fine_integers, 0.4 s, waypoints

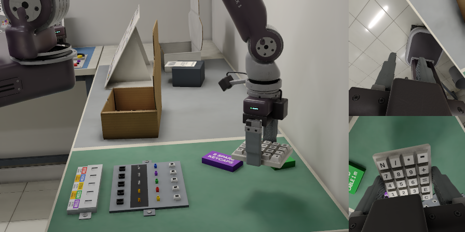R 353 -512 106, 0 0 -100, -95 -31 0, 83. L 301 255 173, 0 0 -100, 0 -100 0, 39. Base. Camera -344 -1046 513, 61 71 -35, 74 -67 -4
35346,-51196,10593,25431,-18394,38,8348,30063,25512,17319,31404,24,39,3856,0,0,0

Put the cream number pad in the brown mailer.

30519,-36870,11353,26752,-16528,29,7873,30095,25486,17314,31408,24,51,3857,4,19,1
